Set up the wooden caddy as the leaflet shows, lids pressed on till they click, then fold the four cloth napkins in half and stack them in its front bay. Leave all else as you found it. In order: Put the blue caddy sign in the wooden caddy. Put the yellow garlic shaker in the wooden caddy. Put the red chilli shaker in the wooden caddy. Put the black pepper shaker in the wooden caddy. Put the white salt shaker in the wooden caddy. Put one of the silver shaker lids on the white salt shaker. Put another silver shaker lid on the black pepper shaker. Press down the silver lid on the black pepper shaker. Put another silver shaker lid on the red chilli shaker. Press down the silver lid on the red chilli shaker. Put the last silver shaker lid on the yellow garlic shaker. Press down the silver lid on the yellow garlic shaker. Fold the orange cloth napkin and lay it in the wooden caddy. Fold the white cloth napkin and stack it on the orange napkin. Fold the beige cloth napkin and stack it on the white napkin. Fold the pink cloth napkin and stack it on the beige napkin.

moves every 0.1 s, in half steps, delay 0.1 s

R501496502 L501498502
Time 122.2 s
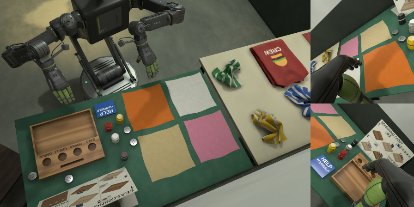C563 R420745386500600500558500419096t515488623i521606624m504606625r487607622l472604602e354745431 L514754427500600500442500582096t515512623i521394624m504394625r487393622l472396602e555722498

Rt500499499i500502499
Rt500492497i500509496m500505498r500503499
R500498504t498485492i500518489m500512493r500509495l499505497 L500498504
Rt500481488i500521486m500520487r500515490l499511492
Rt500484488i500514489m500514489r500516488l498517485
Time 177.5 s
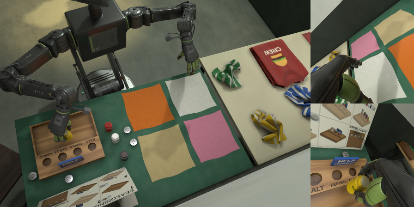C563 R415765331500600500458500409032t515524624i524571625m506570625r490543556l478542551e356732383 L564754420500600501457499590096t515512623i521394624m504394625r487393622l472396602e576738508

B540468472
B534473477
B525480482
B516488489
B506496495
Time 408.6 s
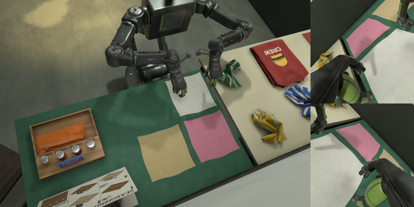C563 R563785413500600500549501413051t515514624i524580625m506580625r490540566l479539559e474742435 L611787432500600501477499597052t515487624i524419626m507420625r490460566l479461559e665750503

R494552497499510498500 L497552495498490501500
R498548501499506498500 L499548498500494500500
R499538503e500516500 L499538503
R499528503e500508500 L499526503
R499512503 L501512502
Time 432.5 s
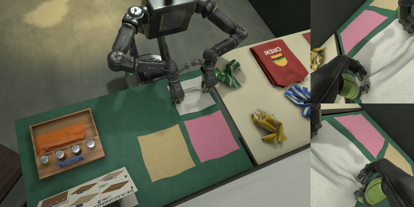C563 R565800409500600500547500412025t514523625i523568626m506559626r490541566l479539560e477751435 L610802429500600501475499597018t514469625i524432626m506442626r490460566l479461560e662759502

Rm500495500 Lt501493500i500501500m500505500
Rt501504499i500498499m500499499 Lt501492499m500506500
Rt502517496i499492498m500493497r500500499l500500499 Lt501491499m500506500
Rt503527492i499487496m499489494r500500497l500500497 Lt501490499m500501500
Rt503532489i498483495m499488494l501500497 Lt501488499m500501499
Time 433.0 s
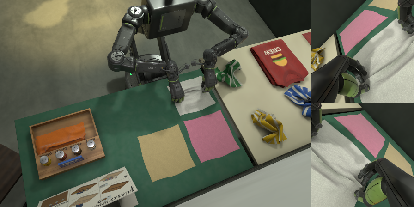C563 R565800409500600500547500412007t516537622i523566625m506552623r490541564l479539558e477751435 L610802429500600501475499597014t514469626i524433626m506446626r490460566l479461560e662759502

Rt502519493m500491496r500500497 Lt501486498
Ri498488497r500500497l501501497 Lt501486498
Rm500492497 Lt501486496i500503499m500503499
R496514505t499511496i499488497m499491496r500500497l500500498 Lt503476492i499509498m499508497r500500498l500500498
Rt499512495i499487496m498490496r500500497l500500498 L504522500t504463486i498515496m499514493r500500497
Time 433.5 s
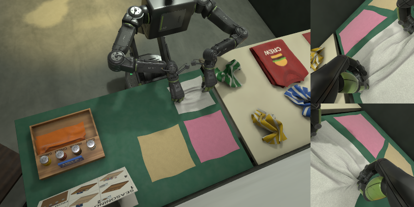C563 R565800409501600500547500412000t519547619i523560624m507549623r490541560l479540554e477751435 L609802429499600502476498597007t513465627i523436625m506450624r490460565l479461559e662759501

Rt499513494i498486495m498489495l500500498 Lt505460483i498514496m499513493r500500497l501500497
R497516504504498503500t499513494i498485495m499489495r499501498l500501498 Lr500500497
Lr500500497l501499498
Rr500501499l500501499 Lr500500497l501499498
R498516505t499514493i497485495m500493496r500501499l500501499 Lr500500497l500500498
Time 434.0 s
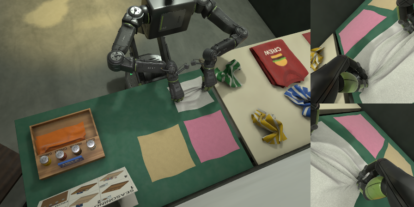C563 R565800409501600500547499412000t520547620i524559625m505543621r490541557l479541552e476751435 L609802430499600502476498597000t513461626i522446623m505451624r490460561l479460555e662759502

Ll500500498
Rt499514493r500501499 Lr500499497l500500498
Rt499513494i497483494m500498500r500501499 Ll500499498
hold
Lr499499499l500499499
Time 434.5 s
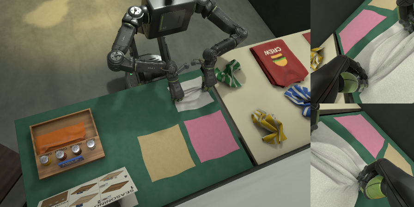C563 R565800409501600500547499412000t518551619i525558626m505537619r490543556l478541551e476751435 L609802430499600502476498597000t513461626i522446623m505451624r490459557l479459552e662759502

Rt500512494i496483494m500498499 Ll500499499
Rt500511494 Lt505465485i500504499r499499499
R498522505t500509496i497485494m500499500 L505524497t505468486i500503499m500511494r500498499
R498526505505498504500t500508497i498485495m500500501 L505528497499500498500t504470488i500502499m500510495
R498524505t500507497i498486495m500501501 L505526497t504471488m499509495
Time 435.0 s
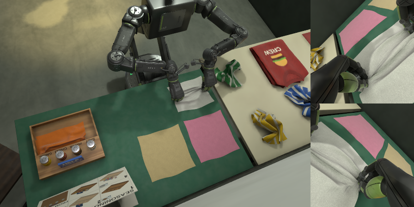C563 R565800409501600499547499412000t517551620i524558626m505537620r490543556l478541551e476751435 L609802430500600501476499597000t514460626i523445623m504451624r490457556l478458551e663759502

R498520505t500506497 L504524495t503472489i500501499
R498518505 L507518496i500501500m503508496
R499514507t500506497 L507514496t504473490
R499508507m500500501 L504510495t503474490
R498502508t499505498 L504504498
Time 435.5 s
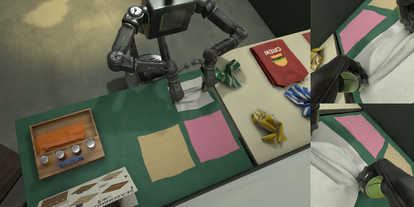C563 R565800409500600500548500412000t518551620i524558626m505538620r490543556l478541551e476751435 L610802429500600502476498597000t516460626i523444623m508450625r490457556l478458551e663759502

R498496508i497487496 L502496499
R497488506 L500488500
R498478505 L499480503
R497472506m500501500 L498472505t500477491
R497470506t500507497 L501470506
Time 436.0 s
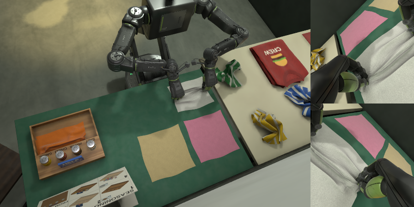C563 R564796411499600502548502412000t517549620i524557626m505537620r490543556l478541551e476749435 L610798429500600501476499597000t518457625i523443624m508449625r490457556l478458551e663757501

R497468506 L500468504
R498462508 L499464503
R498458508 L497458504i499505499m497511495
R498454505 L498456505t499477491
R499450503e504472500 L499450503e500470496
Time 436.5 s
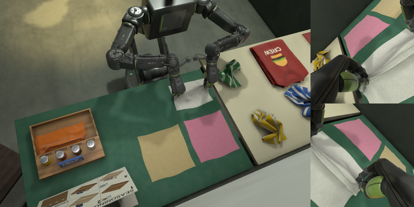C563 R564785412499600502548502412000t517550620i524557626m505538620r490543556l478541551e476744435 L609787430500600501476499597000t518456625i523442625m508449626r490457556l478458551e663753500

R500448500e504472500 L501448502i499506498m497512494
R500448500e507470501 L501446502
R500448500e507474501 L499448503
R501450502 L499450503
R501454502 L501454502m501503499
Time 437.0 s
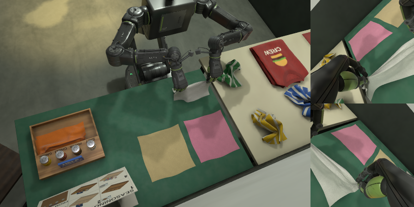C563 R564772412499600502548502412000t517549621i524556626m505538620r490543556l478541551e477737435 L609774430500600501476499597000t518450624i524438626m504459621r490457556l478458551e662745499

R500460500 L501460502
R500468500 L501470502
R501476502 L501476502
R501484502500502500500 L498484501
R498490501 L498490501
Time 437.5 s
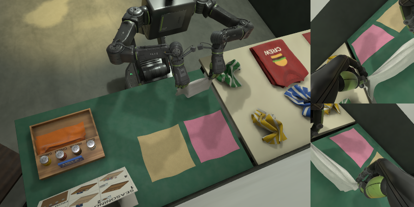C563 R564765412499600502548502412000t517549621i524556626m505538620r490543556l478541551e478734435 L609767430500600501476499597000t518450624i524438626m505459622r490457556l478458551e661741498

hold
hold
hold
hold
hold
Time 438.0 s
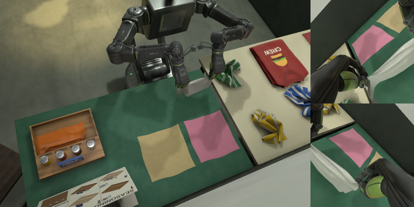C563 R564764412499600502548502412000t517549621i524556626m505538620r490543556l478541551e478733435 L609766429500600501476499597000t518450624i524438626m505459622r490457556l478458551e661741498

hold
hold
hold
hold
hold
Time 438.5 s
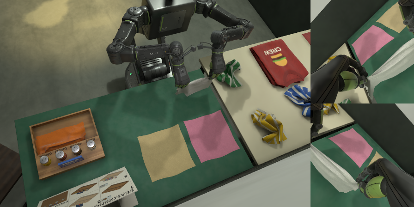C563 R564764412499600502548502412000t517549621i524556626m505538620r490543556l478541551e478733435 L609766429500600501476499597000t518450624i524438626m505459622r490457556l478458551e661741498

hold
hold
hold
hold
hold
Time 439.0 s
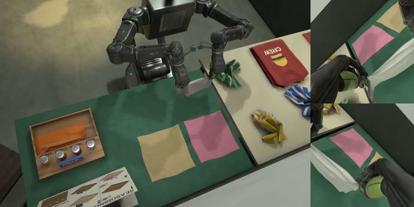C563 R564764412499600502548502412000t517549621i524556626m505538620r490543556l478541551e478734435 L609766429500600501476499597000t518450624i524438626m505459622r490457556l478458551e661741498

hold
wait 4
B500498500
B500493500
B499487500
R496498500 B499481500
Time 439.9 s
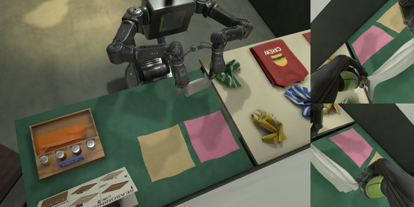C563 R562764411499600502548502412000t517549621i524556626m505538620r490543556l478541551e475733434 L607767429500600501476499597000t518450624i524438626m505459622r490457556l478458551e658741497

B499476500
B499471500
L498498501 B498466500
B498461500
B498457499
